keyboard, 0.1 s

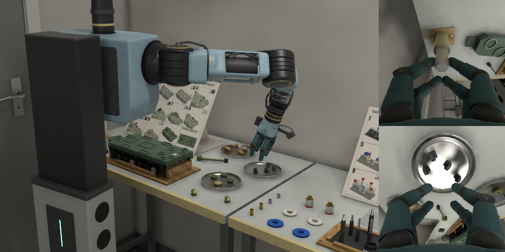R 247 600 1577, -27 95 14, -48 0 -88, 31, tips 19 -23 131, 19 24 131, -19 24 131, -19 -24 131. L -385 553 1937, -19 97 -18, 68 0 -73, 17, tips 19 16 131, 19 -17 131, -19 -7 128, -19 7 127. Base. Camera 1449, 0 30 95, 100 0 0

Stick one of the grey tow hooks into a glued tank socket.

R> d1 s1 e2 L> r11 x15
